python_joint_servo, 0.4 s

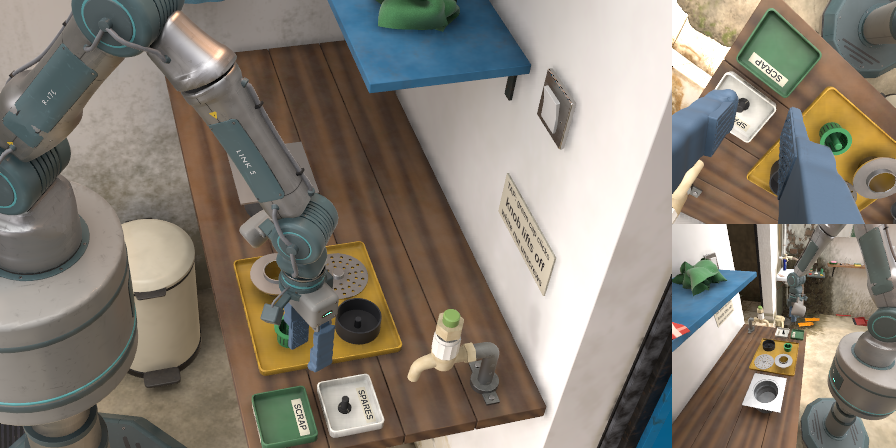R joints 45 29 119 0 32 -57, 359 -331 975, 0 0 -100, -21 98 0, 40. Torso joints 255. Camera -36 -1185 2176, 33 63 -71, 91 -42 5
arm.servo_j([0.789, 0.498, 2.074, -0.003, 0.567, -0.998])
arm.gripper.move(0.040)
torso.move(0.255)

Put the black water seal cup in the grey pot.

arm.servo_j([0.602, 0.563, 2.005, -0.007, 0.568, -1.085])
arm.gripper.move(0.015)
